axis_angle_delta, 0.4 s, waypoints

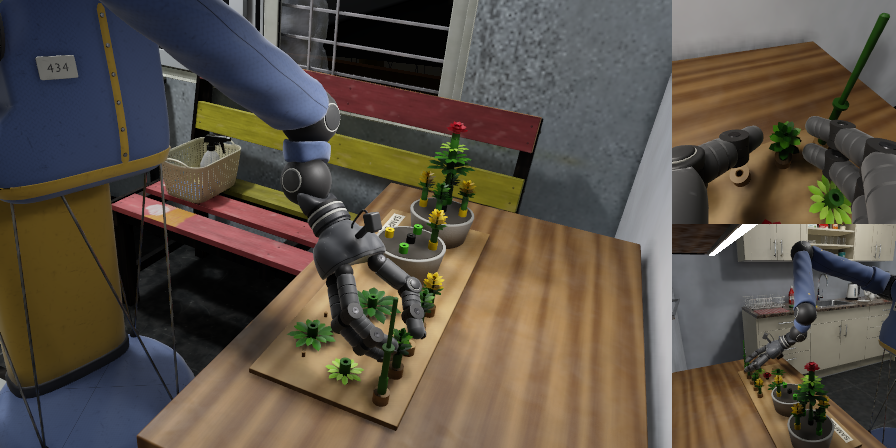R 900 31 74, 82 -12 -56, -14 -99 0, 41, tips 0 -33 176, 15 31 178, -15 31 178. Base. Camera 1231 -528 571, -56 69 -46, 75 66 8

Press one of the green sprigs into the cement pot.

position: 0.0 -0.1 0.0; rotation: 0.14 0.66 0.74 0.7; gripper: 3.2; thumb: 0.0 0.4 0.0; index: 0.0 -0.5 0.0; middle: 0.0 -0.5 0.0
base: 0.0 0.0 0.0
